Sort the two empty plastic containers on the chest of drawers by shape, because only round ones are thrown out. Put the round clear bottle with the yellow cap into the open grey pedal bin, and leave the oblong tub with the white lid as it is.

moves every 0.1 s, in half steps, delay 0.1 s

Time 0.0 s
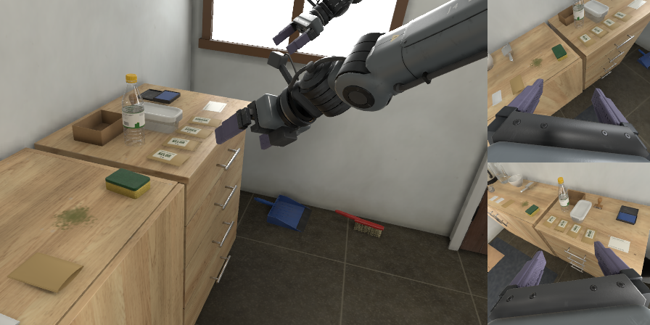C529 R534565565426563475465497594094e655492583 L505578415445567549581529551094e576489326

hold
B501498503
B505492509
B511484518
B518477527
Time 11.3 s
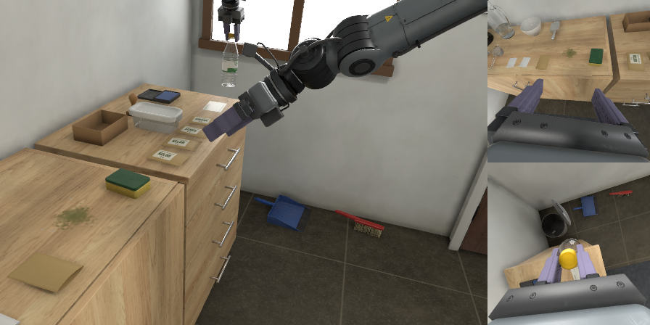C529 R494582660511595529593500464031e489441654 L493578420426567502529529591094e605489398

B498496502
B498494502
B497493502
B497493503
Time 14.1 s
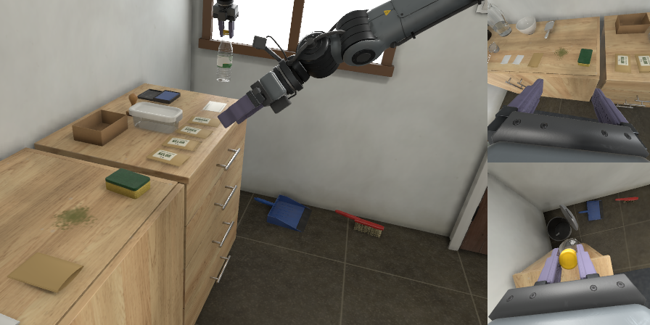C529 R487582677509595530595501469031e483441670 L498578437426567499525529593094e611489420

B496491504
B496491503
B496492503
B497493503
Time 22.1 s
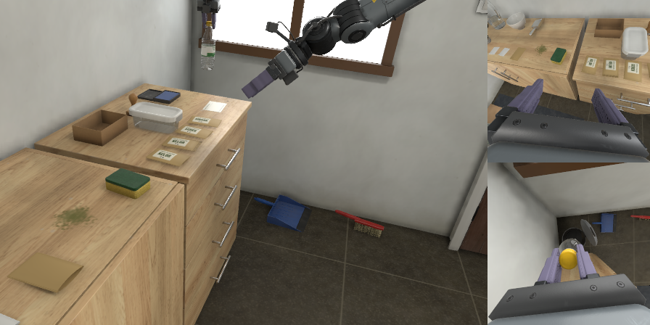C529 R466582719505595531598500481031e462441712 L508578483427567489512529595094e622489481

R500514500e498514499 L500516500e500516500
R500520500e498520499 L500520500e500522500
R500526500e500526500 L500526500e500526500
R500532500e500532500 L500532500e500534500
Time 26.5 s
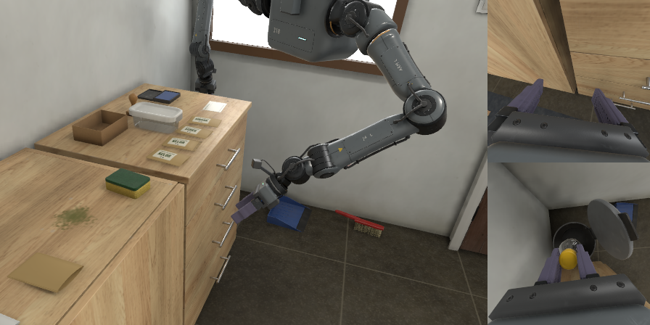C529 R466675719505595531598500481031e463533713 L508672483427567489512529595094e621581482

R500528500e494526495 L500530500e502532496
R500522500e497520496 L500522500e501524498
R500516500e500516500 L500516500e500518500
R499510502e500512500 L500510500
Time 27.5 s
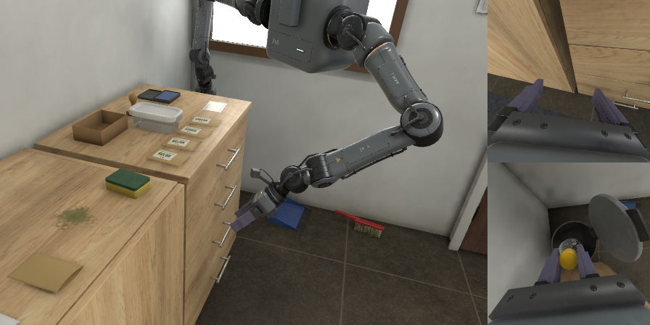C529 R466682719505595531598500481031e462541712 L508678483427567489512529595094e622589481

R500516500e502516501 L500516500e500516500
R500528500e500528500 L502530501e501530498
R500540500e498540499 L502540501e500540500
R500550500e503550504 L500548500e498546504
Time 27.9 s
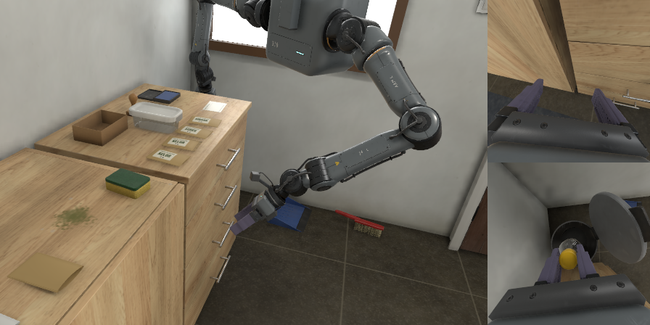C529 R466685719505595530598500481031e462544712 L508682483427567489512529595094e622592481

R500550500e504550505 L498550499e498546504
R500542500e502542501 L499544502e499542502
R500538500e502538501 L500538500e500538500
R498536499e500536500 L500536500e501538498
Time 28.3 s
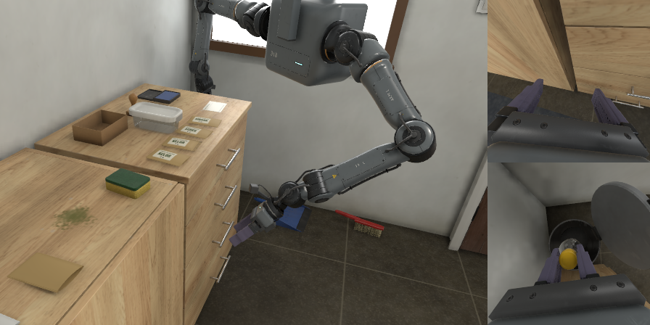C529 R466696719505595531598500481031e463555713 L508692483427567489512529595094e621602482

R498540499e498540499 L500540500e500542500
R502542501e498542499 L500542500e500542500
R502542501e500542500 L500542500e500542500
R500540500e500540500 L500542500e500542500
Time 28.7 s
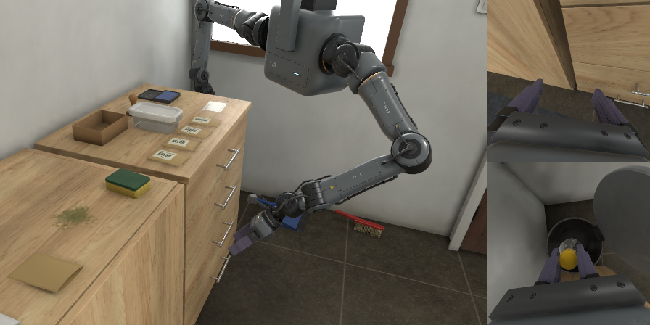C529 R466705719505595531598500481031e463564713 L508701483427567489512529595094e621611482

R500540500e500540500 L500540500e500542500
R500542500e500542500 L499540502e500542500
R500536500e497536496 L500536500e501538498
R500524500e495524493 L500526500e502530496
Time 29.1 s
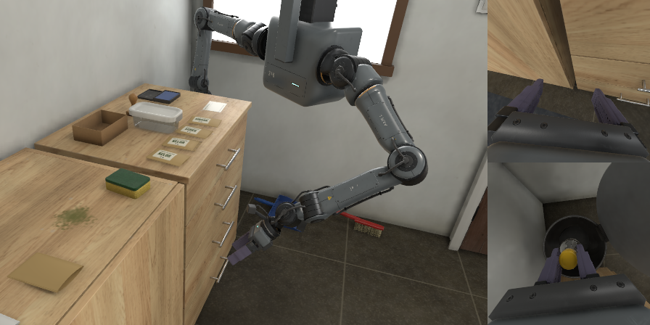C529 R466714719505595530598500481031e463573713 L508710483427567489512529595094e622620482

R498512499e496508495 L498512499
hold
hold
hold
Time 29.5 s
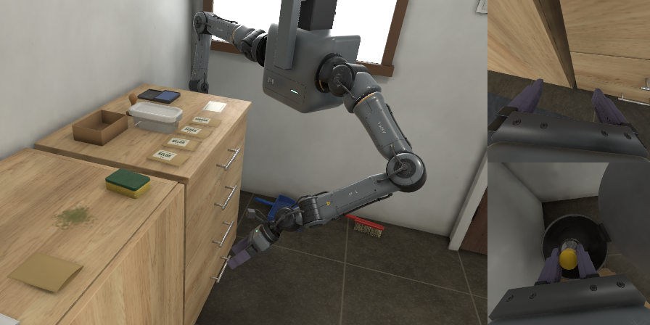C529 R465717719505595530598501481031e462576712 L508713483427567489512529595094e622624481

hold
L502502501
hold
R501514503
R503534504
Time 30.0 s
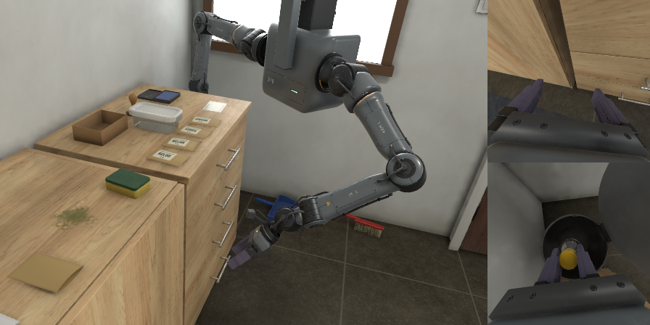C529 R465718719505595531598500481031e462576712 L508714483427567489512529595094e622624481

R504560502500502500500
R503582504
R504596502498502499500
R502598501
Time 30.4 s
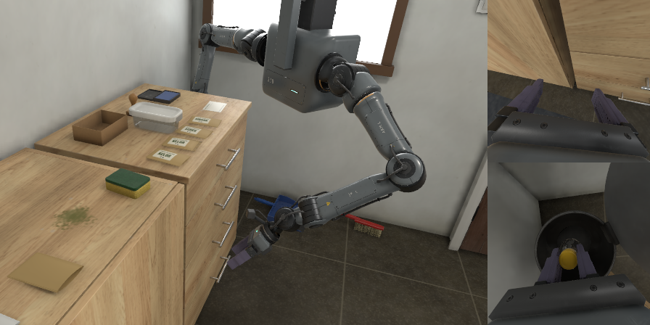C529 R466733720506595530598500480031e468590717 L508714483427567489512529595094e622624481

R500598500
R500598500
R501598498
R501598498
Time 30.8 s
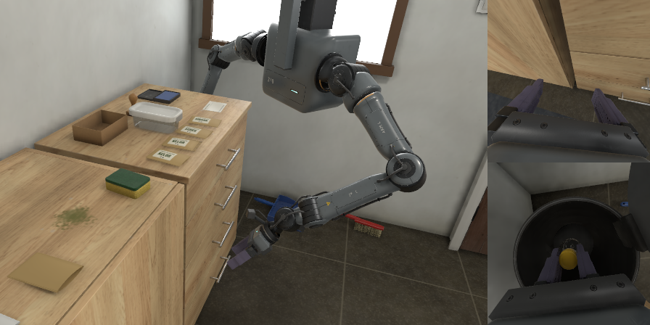C529 R466755720507595529598499480031e480614717 L508714483427567489512529595094e622624481

R500598500
R497598501
R497586501
R498568499
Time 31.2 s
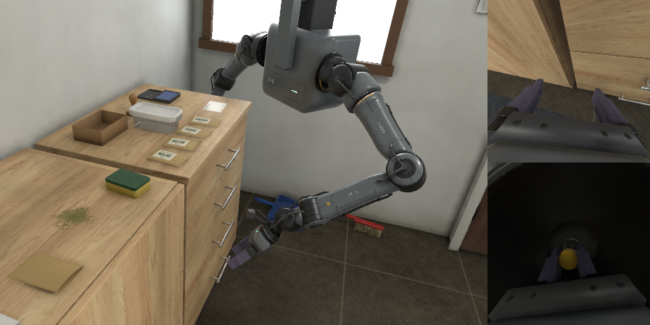C529 R466777720507595529598499480031e487636706 L508714483427567489512529595094e622624481

R497548501
R498532504502500501500
R498516504
hold
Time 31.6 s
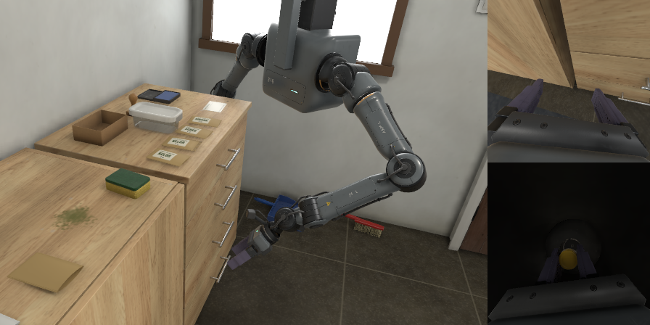C529 R466786720507595530598500480032e488649692 L508714483427567489512529595094e622624481

hold
hold
R502502501500500500520
hold
R500502500
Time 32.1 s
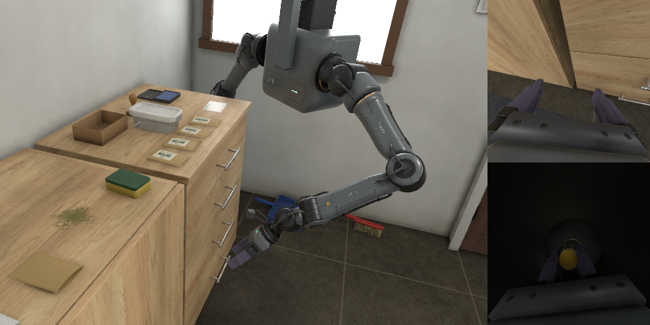C529 R466786720507595530598499480031e488650691 L508714483427567489512529595094e622624481

hold
hold
hold
R501498503
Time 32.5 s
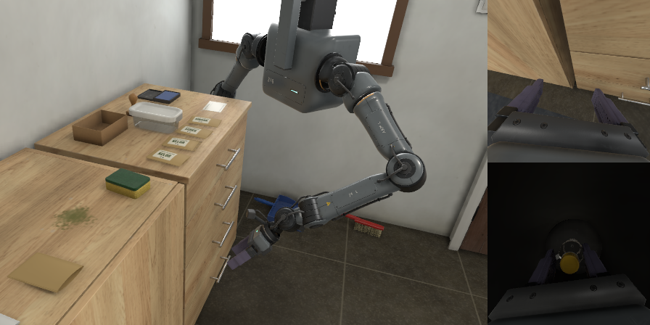C529 R466787720507595530598499480052e488650690 L508714483427567489512529595094e622624481

R501486503
R499468502
R498440504
R499416502
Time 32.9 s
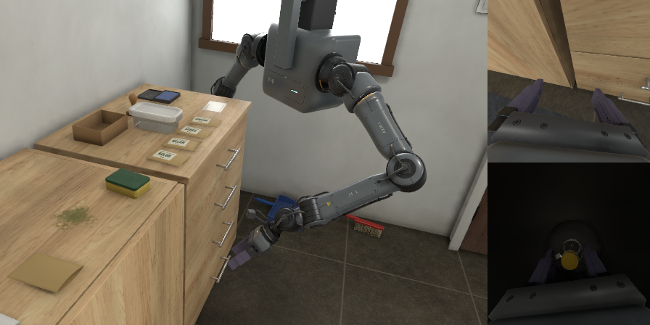C529 R466782720506595530598500480052e488646696 L508714483427567489512529595094e622624481

R499404502
R500402500500500500540
R501402498500500500540e463398549
R501400498500500500540
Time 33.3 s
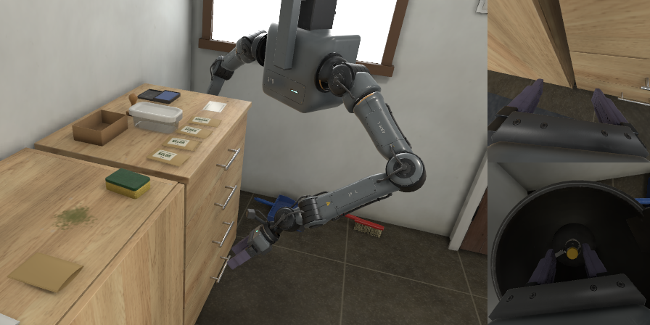C529 R466761720506595530598500480052e485626713 L508714483427567489512529595094e622624481

R501400498498500499539
R500400500
R500402500
R500406500
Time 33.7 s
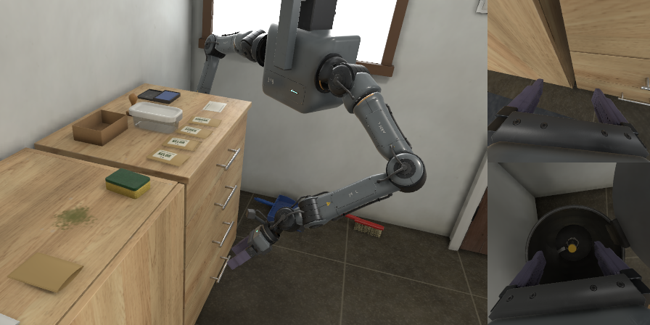C529 R466738720506595530598500481094e475602719 L508714483427567489512529595094e622624481

R500424500
R500448500
R500472500
hold
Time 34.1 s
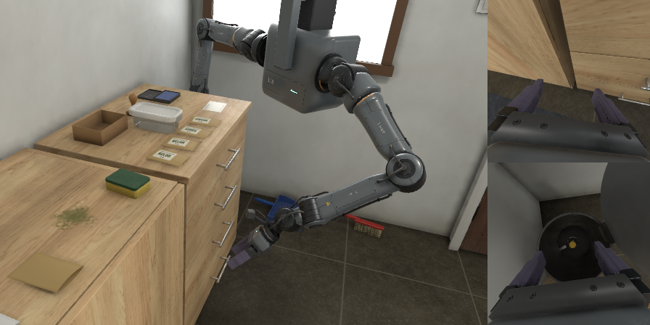C529 R466724720506595530598500480094e465584715 L508714483427567489512529595094e622625481

hold
hold
hold
hold
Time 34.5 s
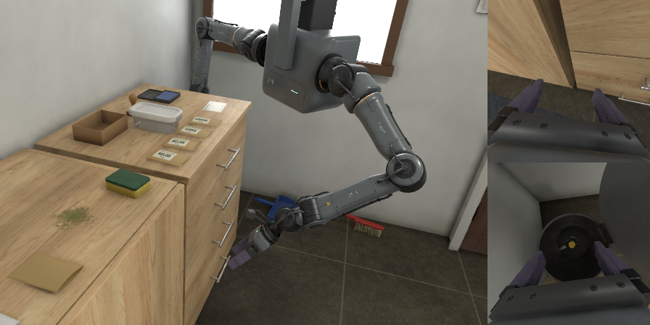C529 R466723720506595530598500480094e464582714 L508714483427567489512529595094e622625481

hold
R499500502
hold
hold
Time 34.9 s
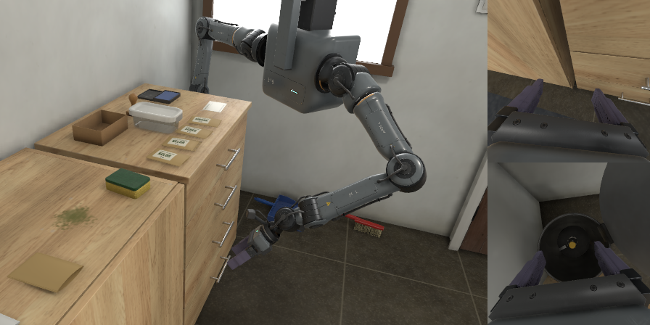C529 R466723720506595530598500480094e464582714 L508714483427567489512529595094e622625481

hold
hold
hold
hold
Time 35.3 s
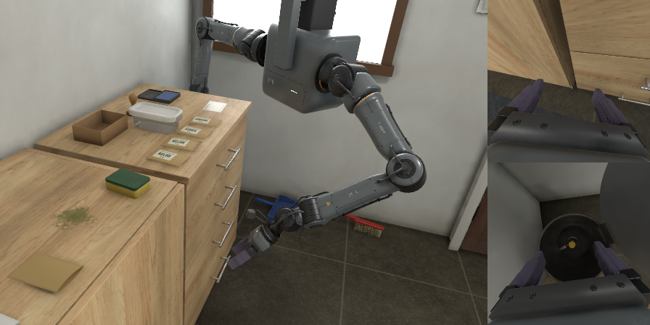C529 R466723720506595530598500480094e464582714 L508714483427567489512529595094e622625481

hold
hold
hold
hold
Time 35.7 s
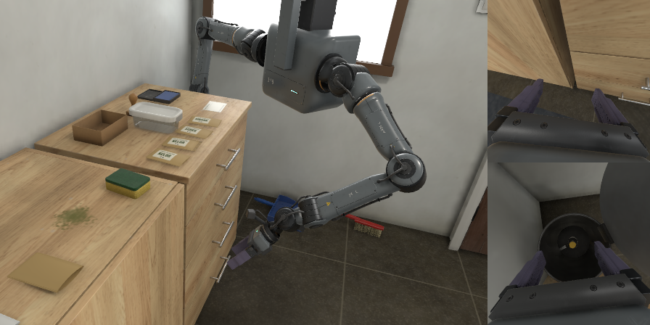C529 R466723720506595530598500480094e464582714 L508714483427567489512529595094e622625481

hold
hold
hold
hold
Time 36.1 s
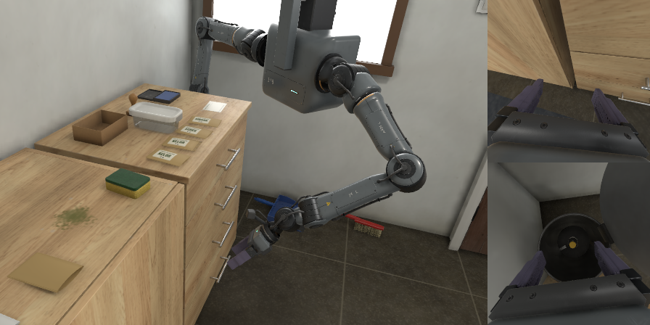C529 R466723720506595530598500480094e464582714 L508714483427567489512529595094e622625481

hold
hold
hold
hold
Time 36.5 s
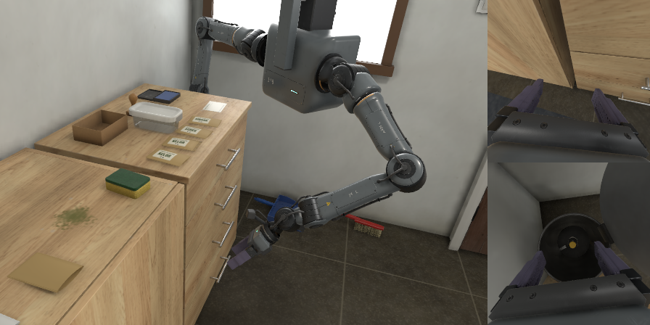C529 R466723720506595530598500480094e464582714 L508714483427567489512529595094e622625481

hold
hold
hold
hold
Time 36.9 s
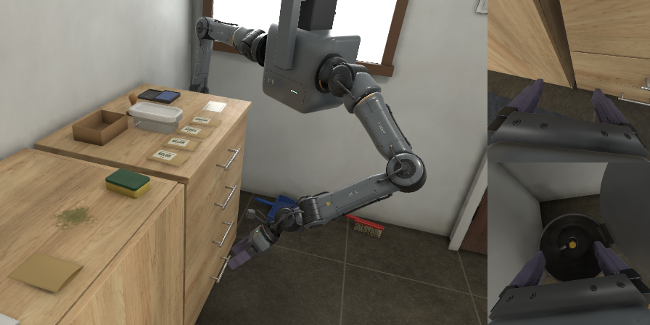C529 R466723720506595530598500480094e464582714 L508714483427567489512529595094e622625481

done
